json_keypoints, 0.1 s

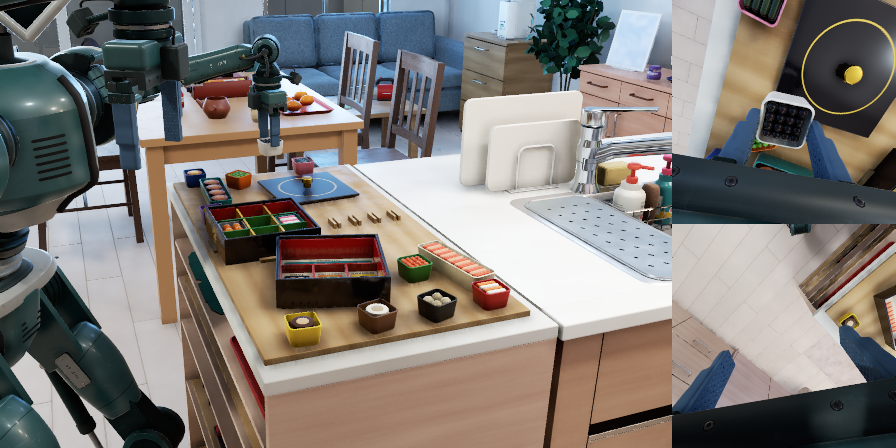R 391 -273 359, 0 0 -100, 0 100 0, 110. L 281 612 128, 1 1 -100, 65 -76 0, 48. Base. Camera 750 -1057 590, -17 92 -37, 98 18 0
{"right": {"points": [391.2, -273.4, 479.5, 391.3, -338.4, 359.5, 391.3, -208.4, 359.5]}, "left": {"points": [280.0, 611.3, 247.7, 303.1, 586.3, 127.6, 258.7, 638.3, 127.7]}, "base": [0.0, 0.0, 0.000]}

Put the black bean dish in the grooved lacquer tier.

{"right": {"points": [391.4, -273.5, 479.4, 391.5, -338.4, 359.4, 391.5, -208.4, 359.5]}, "left": {"points": [301.8, 549.6, 246.6, 319.9, 528.7, 126.7, 286.2, 571.5, 126.5]}, "base": [-0.1, 0.1, 0.000]}
